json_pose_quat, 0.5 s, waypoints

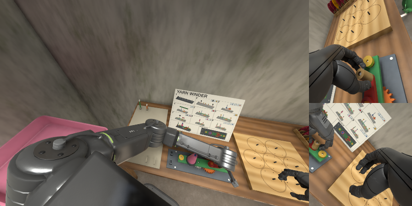R 403 -371 213, 1 0 -100, 90 43 1, 33, tips 12 16 104, 20 62 105, 5 62 105, -9 34 55, -18 33 50. L 422 -207 84, -1 6 -100, -71 70 5, 27, tips 12 -20 105, 20 -59 106, 5 -59 105, -8 -34 53, -18 -33 48. Base. Camera 123 36 699, 61 34 -72, 49 -87 0
{"right": {"position": [0.403, -0.371, 0.213], "rotation": [0.002, 0.536, 0.844, 0.003], "gripper": 0.033, "thumb": [0.012, 0.016, 0.104], "index": [0.020, 0.062, 0.105], "middle": [0.005, 0.062, 0.105], "ring": [-0.009, 0.034, 0.055], "little": [-0.018, 0.033, 0.050]}, "left": {"position": [0.422, -0.207, 0.084], "rotation": [0.006, -0.383, 0.923, 0.029], "gripper": 0.027, "thumb": [0.012, -0.020, 0.105], "index": [0.020, -0.059, 0.106], "middle": [0.005, -0.059, 0.105], "ring": [-0.008, -0.034, 0.053], "little": [-0.018, -0.033, 0.048]}, "base": [0.000, 0.000, 0.000]}

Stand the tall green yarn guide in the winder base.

{"right": {"rotation": [-0.001, 0.539, 0.842, 0.003], "gripper": 0.034, "thumb": [0.012, 0.017, 0.104]}, "left": {"position": [0.437, -0.147, 0.130], "rotation": [0.054, -0.363, 0.929, 0.044], "gripper": 0.021, "thumb": [0.013, -0.024, 0.104], "index": [0.020, -0.055, 0.105], "middle": [0.005, -0.057, 0.105], "ring": [-0.008, -0.034, 0.055], "little": [-0.018, -0.034, 0.048]}, "base": [0.000, 0.000, -0.001]}
